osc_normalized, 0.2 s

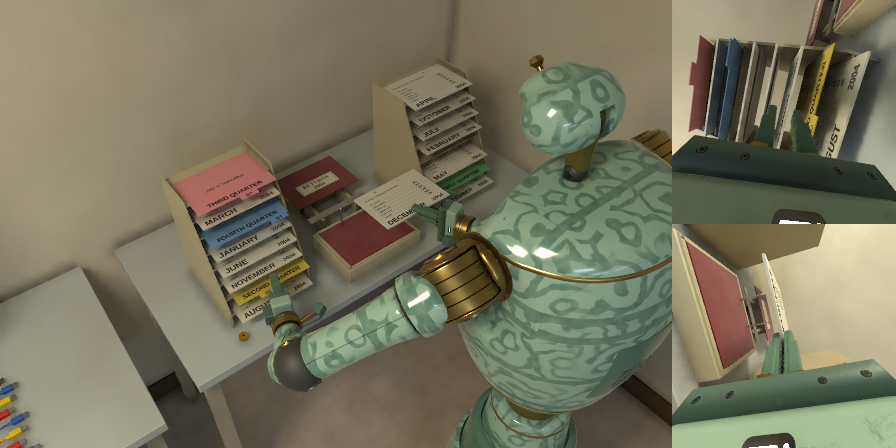R 493 -75 961, 93 35 -2, 2 0 100, 3. L 546 332 920, 94 -33 1, 0 -1 -100, 22. Base. Camera -390 722 2041, 62 -38 -69, -57 -82 -6

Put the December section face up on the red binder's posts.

[0.152, 0.246, -0.012, 0.002, 0.069, -0.004, 1.00, 0.000, 0.000, 0.000, 0.000, 0.000, 0.000, 0.61, 0.000, 0.000, 0.000]
